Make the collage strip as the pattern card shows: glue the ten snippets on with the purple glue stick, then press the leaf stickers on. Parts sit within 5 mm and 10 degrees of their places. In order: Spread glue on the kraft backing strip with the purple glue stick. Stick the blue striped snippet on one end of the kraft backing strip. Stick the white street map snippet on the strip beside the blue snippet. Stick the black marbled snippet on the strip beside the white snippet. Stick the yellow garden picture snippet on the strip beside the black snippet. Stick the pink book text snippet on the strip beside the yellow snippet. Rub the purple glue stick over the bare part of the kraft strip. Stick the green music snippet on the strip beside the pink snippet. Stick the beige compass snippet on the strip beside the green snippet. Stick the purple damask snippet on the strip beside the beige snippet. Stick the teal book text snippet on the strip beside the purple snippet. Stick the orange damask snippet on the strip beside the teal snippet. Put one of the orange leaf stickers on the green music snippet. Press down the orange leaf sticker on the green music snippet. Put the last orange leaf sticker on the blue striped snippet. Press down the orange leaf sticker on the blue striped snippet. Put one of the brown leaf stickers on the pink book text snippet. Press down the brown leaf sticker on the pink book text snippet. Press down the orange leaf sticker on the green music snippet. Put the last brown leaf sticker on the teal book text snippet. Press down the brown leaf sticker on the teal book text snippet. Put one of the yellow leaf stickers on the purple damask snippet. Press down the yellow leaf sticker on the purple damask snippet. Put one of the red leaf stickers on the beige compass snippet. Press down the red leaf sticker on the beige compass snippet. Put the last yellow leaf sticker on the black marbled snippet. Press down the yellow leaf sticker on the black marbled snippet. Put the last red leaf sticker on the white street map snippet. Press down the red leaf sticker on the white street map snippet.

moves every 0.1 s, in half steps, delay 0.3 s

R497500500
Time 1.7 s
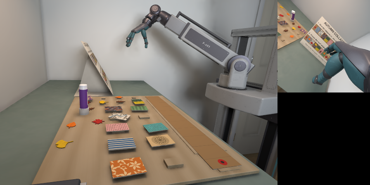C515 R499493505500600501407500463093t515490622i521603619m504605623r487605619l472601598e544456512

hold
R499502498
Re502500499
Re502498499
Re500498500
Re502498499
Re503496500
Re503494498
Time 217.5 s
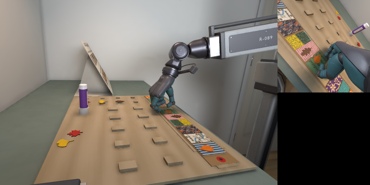C515 R528556398522597512416525452013t517525604i517570606m506537586r492532578l482533571e563495409

R493484498501496502500
R500482497500480503500
R505486496498462501500
R506492495497446502500
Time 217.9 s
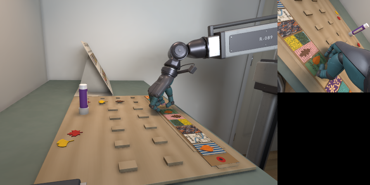C515 R527555397521597512416525452013t517525604i517570606m506537586r492532578l482533571e562494408

R508498494497436502500
R508502494496434501500
R508502494497434500500
R508502494496434501500
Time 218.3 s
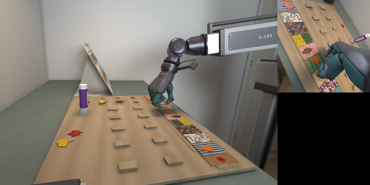C515 R528552397515597517434522429013t517525604i517570606m506537586r492532578l482533571e560493411

R509502496496434501500
R509502496496434498500
R509502496496436498500
R506508495496442498500
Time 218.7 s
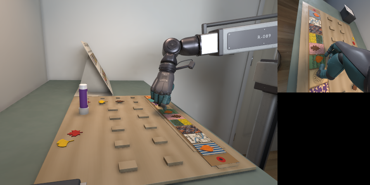C515 R530552395505598519474520406013t517525604i517570606m506537586r492532578l482533571e554494412

R505514496497452500500
R502512499499470498500
hold
hold
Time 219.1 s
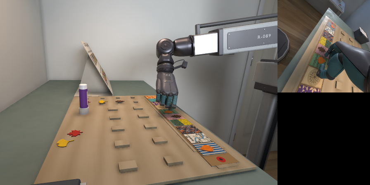C515 R531553394497598517517518403013t517525604i517570606m506537586r492532578l482533571e548495411

hold
hold
R498504501
R498508504
R496508505
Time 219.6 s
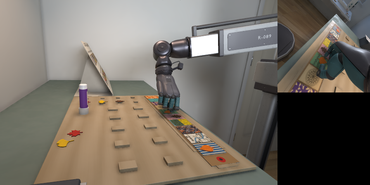C515 R532554394496598517526517405013t517525604i517570606m506537586r492532578l482533571e547496411

R496506505
R496504505
R496502505
R495500506
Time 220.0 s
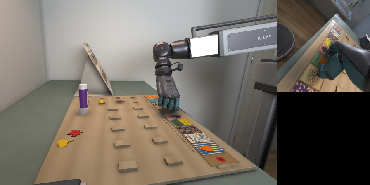C515 R531556395496598517525517405013t517525604i517570606m506537586r492532578l482533571e547497412

R494502505
R494502505
hold
R495502504
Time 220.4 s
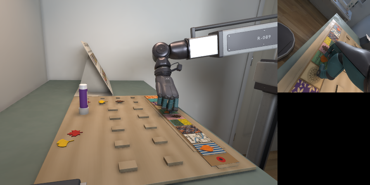C515 R531556396496599517525517405013t517525604i517571606m506537586r492532578l482533571e546497413

Ri500498500
Ri500497499
hold
Ri500496499
hold
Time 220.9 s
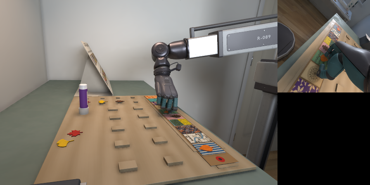C515 R530556397496599517525517405014t517525604i517572605m506537587r492532578l482533571e546497413

hold
R499500498i500495499
R501496494
R502492493
R504490495500498500500i500501500
R500490497500488500500
R499494498499478498500
R498498497497472500500i500501500
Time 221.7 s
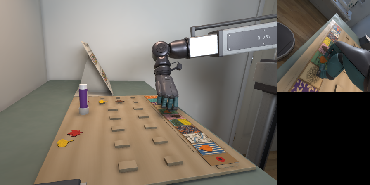C515 R531554396496598517526517405012t517525604i518568605m506537586r492532578l482533571e547496412

R499500498496468498500
R499500498498466497500
R498502497499466498500
R498502497499466498500
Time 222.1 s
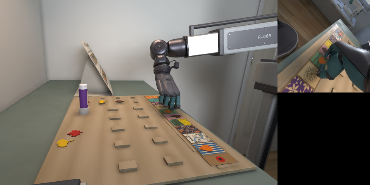C515 R531553395493599514543516411013t517525604i518569605m506537587r492532578l482533571e543495411

R498502497499468498500
R497500500498468497500
R497500500498468497500
R496502498499468498500
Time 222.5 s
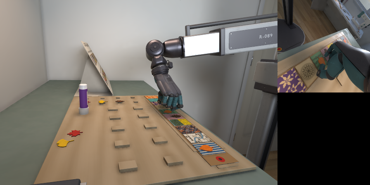C515 R531554394491599511564514424013t517525604i518570605m506537587r492532578l482533571e539496408

R498506497499470498500
R499504498499482498500
hold
hold
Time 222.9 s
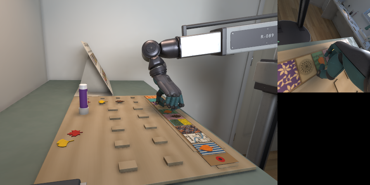C515 R530554394490599507579512441013t517525604i518570605m506537587r492532578l482533571e535497405

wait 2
R497506502
R495510504
R496512501
R497508500
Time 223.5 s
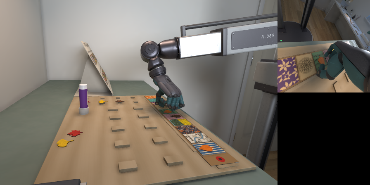C515 R530554394490599507581512443013t517525604i518570605m506537587r492532578l482533571e535497404

R496504501
R494502505
R491502504
R491502504
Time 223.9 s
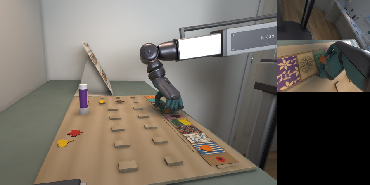C515 R530556394490599507581512442013t517525604i518570605m506537587r492532578l482533571e534499405

R490502503i499501501
R491502502
hold
R496502501
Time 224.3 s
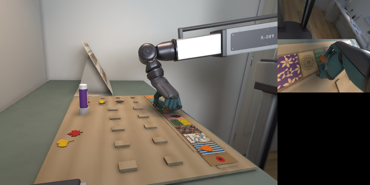C515 R528556395490599507581512442013t517525604i518570605m506537587r492532578l482533571e533499406

hold
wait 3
R503500500
R507498500
R507494500
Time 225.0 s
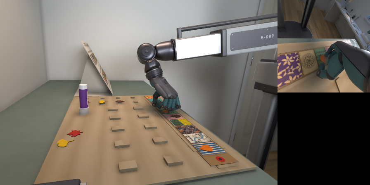C515 R528556395490599507581512442013t517525604i517570605m506537587r492532578l482533571e532499406

R502490499500502500500
R497492500500514500500i500499500
R493498500500528500500
R491500502501538502500
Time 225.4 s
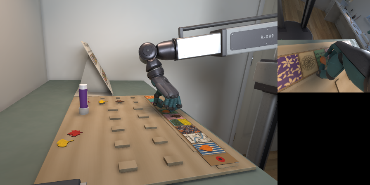C515 R529555395490599507581512442013t517525604i517571606m506537587r492532578l482533571e533498406

R491500502500540500500
R491500502500538500500
R491500502501538502500
R493500500501538502500
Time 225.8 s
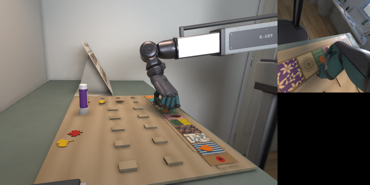C515 R528555396492599510565513425013t517525604i517570606m506537587r492532578l482533571e535497409

R491500502500538500500
R491500502500538500500
R491502502501536502500
R494504499501524502500
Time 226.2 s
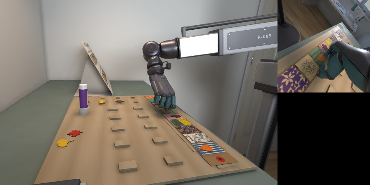C515 R526555396495599512542513410013t517525604i517570606m506537587r492532578l482533571e538497413

R497508500
R498508501
R498508501
R498504504
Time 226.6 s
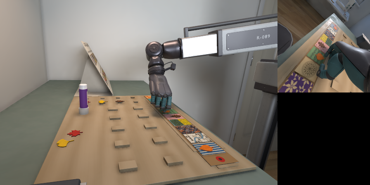C515 R525555396497599514525514404013t517525604i517570606m506537587r492532578l482533571e540497414

R498502507
R497502510i500501500
R496502508
R498502507
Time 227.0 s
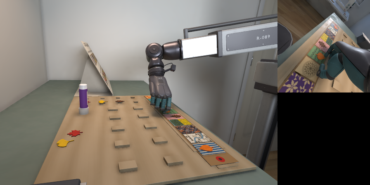C515 R525556397496599513525514404013t517525604i517570605m506537587r492532578l482533571e540498415

R498502507
hold
hold
hold
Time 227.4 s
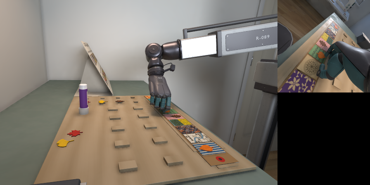C515 R525556398496599513525514404013t517525604i517570605m506537587r492532578l482533571e540498416

hold
Ri499499501
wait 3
R498502497i500499500
R498500494
R498494494
R500488497499498498500
R504482499496494498500i500501500
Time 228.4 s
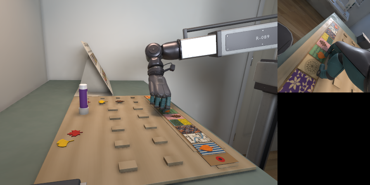C515 R525556398496599513525514404012t517525604i517569605m506537586r492532578l482533571e540498416

R510478497490488497500
R518486497486482495500
R522498496482478493500
R519514498484480492500
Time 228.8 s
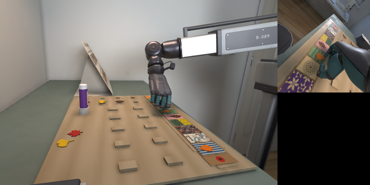C515 R525553397497599512528512405013t517525604i517570605m506537586r492532578l482533571e540496416

R512524499488486494500
R504518499
hold
R499502498
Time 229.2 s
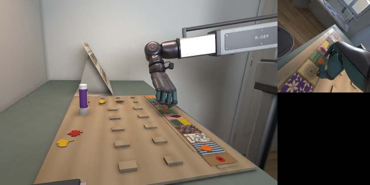C515 R530554396500600500541500409013t517525604i517570605m506537587r492532578l482533571e539500419

hold
hold
hold
R499504498500498500500
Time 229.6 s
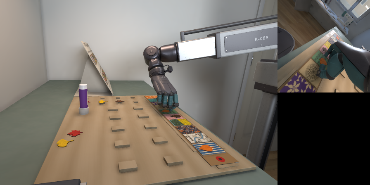C515 R530555396501600499543499410013t517525604i517570605m506537587r492532578l482533571e539501418

R500508497
R500510497500498500500
R499508498
hold
hold
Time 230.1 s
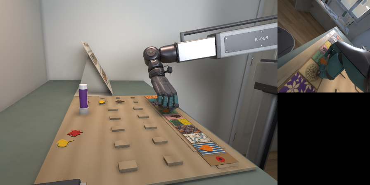C515 R530556396501600499543499410013t517525604i517570605m506537587r492532578l482533571e539501418

Rt501502500i500498500
Rt500505500i500495500
hold
Rt500504500i500495500
Ri501495499
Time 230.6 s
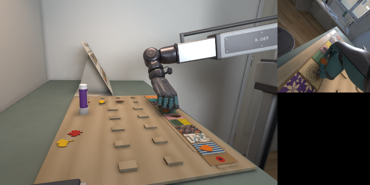C515 R530557396501600499544499410010t517527604i518568605m506537586r492532578l482533571e539502418

Ri501495499
R500502500i500498500
Rt500500499i500498499m500499499r500499499l501500499
Rt501503498i501495498m501498496r500499496l501499497
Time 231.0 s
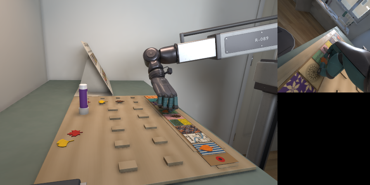C515 R530557396501600499544499410005t517531604i518564605m506537586r492532578l482533571e539502418

Rl502499496
Rt501504498i501494497m500498496r500499496l502499496
Rt500504498m500498496r500499496l502499496
Rm500498496r500499496l501499496
Rm500499496r500499496l501499496
Rm500499496r500499496l501499496
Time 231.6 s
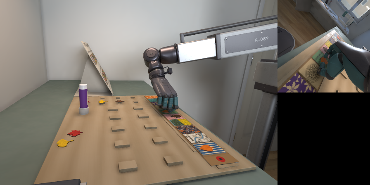C515 R530557396501600499544499410003t518531604i518564605m507534582r492530575l483531566e539502418

Rm500499496r500499496l501500497
Rm500499496r500499496l500500497
Rm500499496r500499496
hold
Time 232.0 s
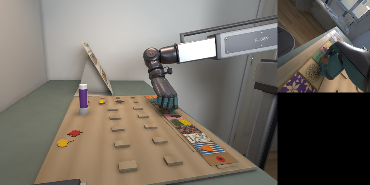C515 R530557396501600499544499410002t517531604i518564605m507532576r492529570l484530560e539502418

Rm500500497r500500496l500501499
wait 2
Rm500501498r500501498
R498500501
R498498501
R498498501500502500500
R499498498500510500500
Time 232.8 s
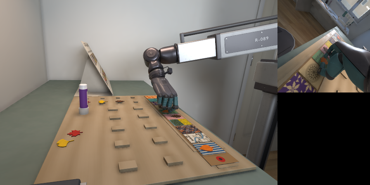C515 R530557396501600499544499410002t517531604i518564605m507532570r492529564l483531557e539502418

R499498498500518500500
R499498498503522500500
R500500500503522500500
hold
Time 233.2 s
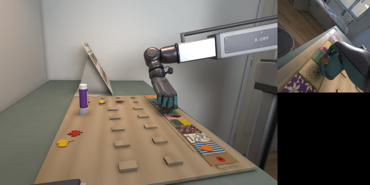C515 R530556396501600499538499407002t518531604i518564605m507533570r492529564l483531557e540502419

R500500500500506500500
R497500500
hold
hold
